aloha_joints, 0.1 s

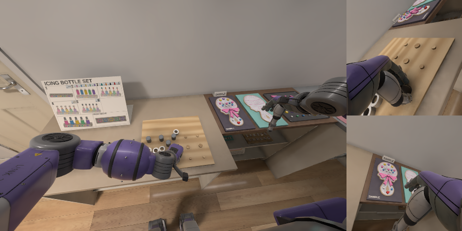R joints 110 104 -111 127 50 -64 62, 332 -450 1062, 0 0 -100, 88 -48 0, 96, tips 15 -12 123, 21 106 124, 4 106 125, -13 107 122. L joints 65 20 -111 110 10 -66 85, 300 -65 843, 0 0 -100, -86 52 0, 23, tips 15 -28 125, 24 -66 126, 7 -65 126, -10 -40 66. Torso joints 536. Base. Camera 85 -12 1429, 65 -10 -75, -15 -99 0
[1.140, 0.343, -1.943, 1.916, 0.173, -1.150, 1.479, 0.24, 0.015, -0.028, 0.125, 0.024, -0.066, 0.126, 0.007, -0.065, 0.126, -0.010, -0.040, 0.066, 1.917, 1.819, -1.931, 2.217, 0.876, -1.113, 1.075, 1.00, 0.015, -0.012, 0.123, 0.021, 0.106, 0.124, 0.004, 0.106, 0.125, -0.013, 0.107, 0.122, 0.536, 0.000, 0.000, 0.000]

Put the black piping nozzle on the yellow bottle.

[1.140, 0.343, -1.944, 1.917, 0.173, -1.151, 1.480, 0.15, 0.015, -0.033, 0.125, 0.024, -0.060, 0.126, 0.007, -0.059, 0.126, -0.010, -0.040, 0.066, 1.917, 1.820, -1.931, 2.217, 0.876, -1.113, 1.075, 1.00, 0.015, -0.012, 0.123, 0.021, 0.106, 0.124, 0.004, 0.106, 0.125, -0.013, 0.107, 0.122, 0.536, 0.000, 0.000, 0.000]
